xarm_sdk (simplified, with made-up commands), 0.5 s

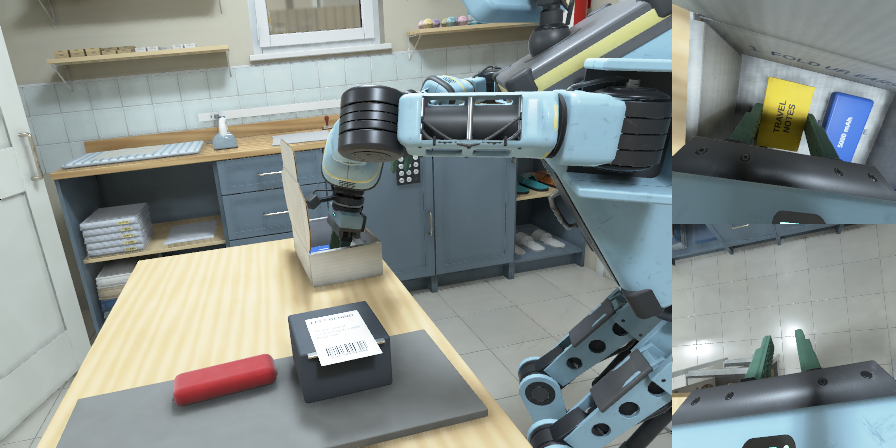R 454 -434 926, 27 -41 -87, -85 -52 -2, 30. L 544 27 817, 24 12 -96, 46 -89 1, 57. Base. Camera 276 967 1220, 25 -92 -31, -97 -24 -9
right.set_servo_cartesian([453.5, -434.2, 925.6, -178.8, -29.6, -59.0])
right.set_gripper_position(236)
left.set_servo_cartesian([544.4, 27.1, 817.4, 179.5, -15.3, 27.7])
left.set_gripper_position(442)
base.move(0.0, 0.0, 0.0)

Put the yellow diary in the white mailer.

right.set_servo_cartesian([453.6, -434.2, 925.9, -178.8, -29.6, -59.0])
left.set_servo_cartesian([544.1, 27.7, 828.4, 179.5, -15.3, 27.7])
left.set_gripper_position(558)
base.move(0.0, -0.1, 0.0)
